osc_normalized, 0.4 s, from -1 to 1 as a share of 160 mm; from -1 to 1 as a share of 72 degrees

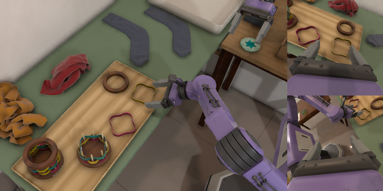R 384 -236 1091, 12 75 -65, 90 -36 -25, 94. L 621 -3 878, 83 10 -55, 12 -99 -1, 94. Camera 419 622 1796, 21 -54 -82, -91 -41 4

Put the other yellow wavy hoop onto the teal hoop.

[0.000, 0.000, 0.000, 0.000, 0.000, 0.000, -1.00, -0.018, -0.096, -0.065, -0.004, -0.005, -0.017, -1.00]
